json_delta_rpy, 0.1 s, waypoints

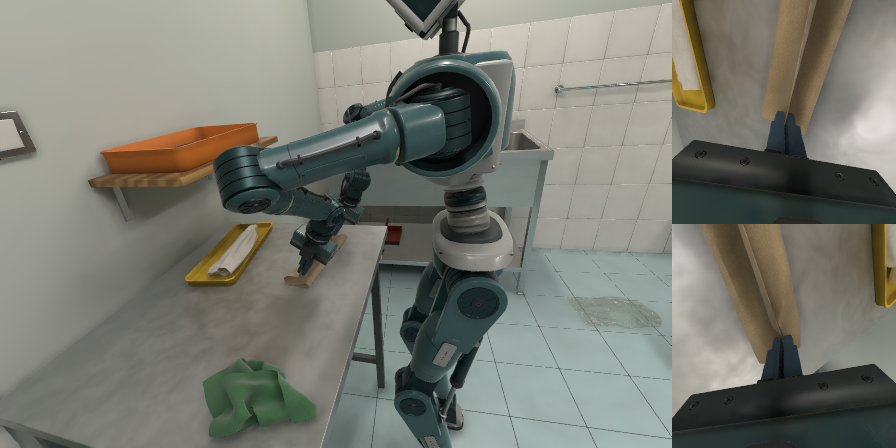R 365 -140 860, 47 -7 -88, 87 -13 48, 3. L 388 103 863, 47 -6 -88, -87 13 -47, 2. Base. Camera 66 767 1330, 28 -86 -42, -96 -26 -10

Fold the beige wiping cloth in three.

{"right": {"position": {"x": -8.3, "y": 0.1, "z": -12.6}, "rotation": {"roll": -1.1, "pitch": -5.1, "yaw": 0.1}, "grip": 0.00}, "left": {"position": {"x": -11.0, "y": 2.4, "z": -14.4}, "rotation": {"roll": -0.9, "pitch": -5.5, "yaw": 0.0}, "grip": 0.00}, "base": {"forward": -0.2, "left": -0.3, "turn_left": 0.0}}
